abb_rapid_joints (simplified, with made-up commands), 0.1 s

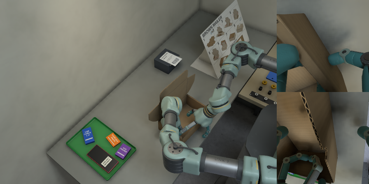R joints 85 13 -103 114 -152 87 132, 460 52 57, 38 22 -90, -65 76 -9, 141, tips 0 -75 147, 64 38 147, -76 42 142. L joints 84 25 -100 85 -122 92 116, 540 122 24, 0 1 -100, 14 99 1, 11, tips 0 18 130, 9 -7 128, -9 -7 128. Torso joints 343. Base. Camera 189 717 1208, 42 -47 -77, -80 -59 -8
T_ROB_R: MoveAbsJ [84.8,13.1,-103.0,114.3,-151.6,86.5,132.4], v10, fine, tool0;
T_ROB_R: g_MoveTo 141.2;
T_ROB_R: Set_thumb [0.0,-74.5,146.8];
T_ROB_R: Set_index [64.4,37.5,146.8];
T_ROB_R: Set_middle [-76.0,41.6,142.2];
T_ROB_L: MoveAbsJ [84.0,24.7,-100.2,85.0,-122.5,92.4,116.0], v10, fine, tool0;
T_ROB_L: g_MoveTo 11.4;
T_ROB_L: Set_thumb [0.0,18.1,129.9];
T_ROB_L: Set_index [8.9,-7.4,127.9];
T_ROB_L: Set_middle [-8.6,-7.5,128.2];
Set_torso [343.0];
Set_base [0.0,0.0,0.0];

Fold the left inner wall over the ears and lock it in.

T_ROB_R: MoveAbsJ [84.6,11.0,-105.2,110.7,-149.2,88.1,130.2], v150, fine, tool0;
T_ROB_R: g_MoveTo 126.2;
T_ROB_R: Set_index [64.4,37.4,146.9];
T_ROB_R: Set_middle [-28.0,22.6,149.2];
T_ROB_L: MoveAbsJ [83.0,24.2,-100.1,83.8,-122.3,91.5,115.4], v50, fine, tool0;
T_ROB_L: g_MoveTo 0.2;
T_ROB_L: Set_thumb [0.0,8.1,125.9];
T_ROB_L: Set_index [1.9,-1.4,123.0];
T_ROB_L: Set_middle [-1.6,-1.5,123.2];
